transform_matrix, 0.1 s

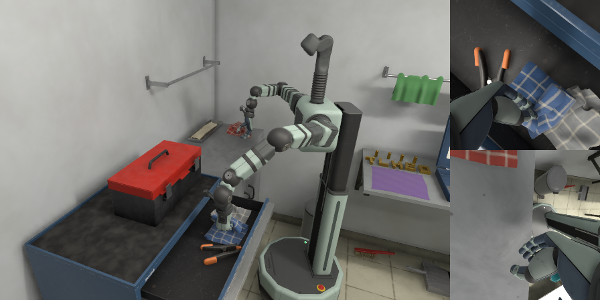R 399 -306 999, 72 36 -60, -64 2 -76, 24, tips 13 21 104, 18 57 105, 3 58 105, -11 58 102. L 487 425 916, -28 -74 -62, -21 -58 79, 0, tips 13 -29 106, 19 -40 105, 5 -43 107, -10 -38 102. Base. Camera 509 1427 1734, -1 -90 -44, -100 0 2
right matrix: 0.265 -0.645 0.717 0.399 -0.932 0.021 0.362 -0.306 -0.248 -0.764 -0.595 0.999; gripper: 0.024; thumb: 0.013 0.021 0.104; index: 0.018 0.057 0.105; middle: 0.003 0.058 0.105; ring: -0.011 0.058 0.102
left matrix: 0.935 -0.215 -0.281 0.487 -0.354 -0.576 -0.736 0.425 -0.004 0.788 -0.615 0.916; gripper: 0.000; thumb: 0.013 -0.029 0.106; index: 0.019 -0.040 0.105; middle: 0.005 -0.043 0.107; ring: -0.010 -0.038 0.102
base: 0.000 0.000 0.000

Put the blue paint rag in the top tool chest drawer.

right matrix: 0.265 -0.645 0.717 0.399 -0.931 0.022 0.363 -0.306 -0.250 -0.764 -0.595 0.999; gripper: 0.025; index: 0.018 0.058 0.105; middle: 0.003 0.057 0.105; ring: -0.010 0.058 0.102
left matrix: 0.935 -0.203 -0.290 0.489 -0.354 -0.541 -0.763 0.431 -0.002 0.816 -0.578 0.907; thumb: 0.016 -0.056 0.095; index: 0.016 -0.029 0.100; middle: 0.004 -0.034 0.102
